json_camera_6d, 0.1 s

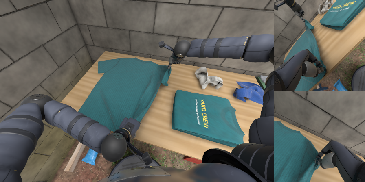R 218 -165 701, -12 56 82, 44 -71 55, 0, tips 15 38 125, 17 52 126, 6 45 62, -10 43 56, -22 42 51. L -20 206 515, -7 58 81, -44 71 -55, 0, tips 15 -39 125, 16 -54 126, 6 -45 63, -10 -43 56, -22 -42 51. Base. Head -10 52. Camera 1388, 0 -62 -79
{"right": {"position": [0.218, -0.165, 0.701], "rotation": [-0.887, -0.432, 0.163, 0.445, -0.706, 0.551], "gripper": 0.000, "thumb": [0.015, 0.038, 0.125], "index": [0.017, 0.052, 0.126], "middle": [0.006, 0.045, 0.062], "ring": [-0.010, 0.043, 0.056], "little": [-0.022, 0.042, 0.051]}, "left": {"position": [-0.020, 0.206, 0.515], "rotation": [0.893, 0.400, -0.205, -0.444, 0.709, -0.548], "gripper": 0.000, "thumb": [0.015, -0.039, 0.125], "index": [0.016, -0.054, 0.126], "middle": [0.006, -0.045, 0.063], "ring": [-0.010, -0.043, 0.056], "little": [-0.022, -0.042, 0.051]}, "base": [0.000, 0.000, 0.000], "head": [-0.173, 0.908]}

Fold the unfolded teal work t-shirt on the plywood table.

{"right": {"position": [0.220, -0.164, 0.701], "rotation": [-0.885, -0.437, 0.163, 0.449, -0.703, 0.551], "gripper": 0.000, "thumb": [0.019, 0.074, 0.107], "index": [0.023, 0.018, 0.106], "middle": [0.006, 0.045, 0.063], "ring": [-0.010, 0.042, 0.056], "little": [-0.021, 0.041, 0.051]}, "left": {"position": [-0.020, 0.206, 0.515], "rotation": [0.891, 0.403, -0.207, -0.447, 0.708, -0.547], "gripper": 0.000, "thumb": [0.019, -0.074, 0.107], "index": [0.023, -0.020, 0.107], "middle": [0.006, -0.045, 0.063], "ring": [-0.011, -0.043, 0.056], "little": [-0.022, -0.042, 0.051]}, "base": [0.000, 0.000, 0.000], "head": [-0.173, 0.908]}
